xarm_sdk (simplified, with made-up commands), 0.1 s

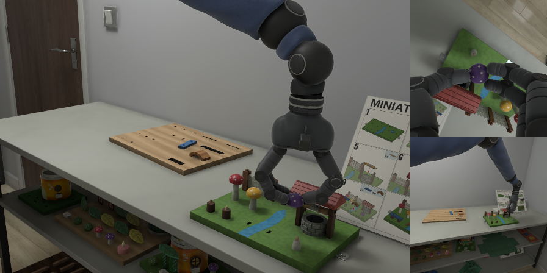R 168 -1190 110, -1 2 -100, -26 97 2, 24, tips 0 -25 159, 15 22 160, -15 20 160. Base. Camera -589 -1388 475, 85 44 -30, 47 -88 2
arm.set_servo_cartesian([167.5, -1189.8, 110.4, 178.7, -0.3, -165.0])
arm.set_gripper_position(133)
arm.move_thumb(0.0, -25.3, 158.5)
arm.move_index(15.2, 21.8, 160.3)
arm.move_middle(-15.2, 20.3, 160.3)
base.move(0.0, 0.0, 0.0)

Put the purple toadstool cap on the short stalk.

arm.set_servo_cartesian([156.2, -1204.1, 96.4, 179.2, -0.5, -164.9])
arm.set_gripper_position(50)
arm.move_thumb(0.0, -17.2, 154.6)
arm.move_index(15.2, 13.9, 156.3)
arm.move_middle(-15.2, 13.4, 157.2)
